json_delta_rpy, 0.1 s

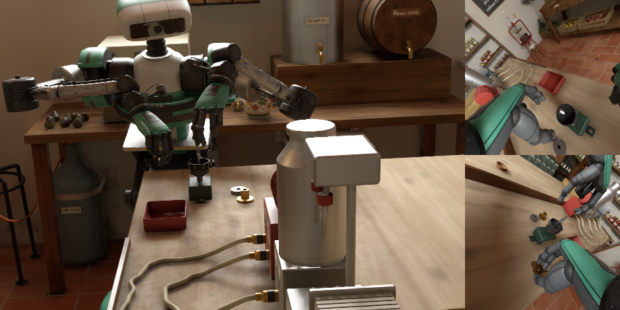R 442 49 73, -1 0 -100, 68 73 -1, 13, tips 15 29 124, 23 58 126, 6 56 125, -10 43 56, -22 42 51. L 553 192 164, 0 0 -100, -94 35 0, 63, tips 15 -8 124, 24 -86 126, 6 -86 125, -10 -41 66, -22 -39 60. Base. Camera 2283 372 640, -95 -6 -29, -6 100 -4

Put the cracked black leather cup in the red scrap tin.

{"right": {"grip": 0.00}, "left": {"position": {"x": -2.8, "y": -6.8, "z": -4.2}}}
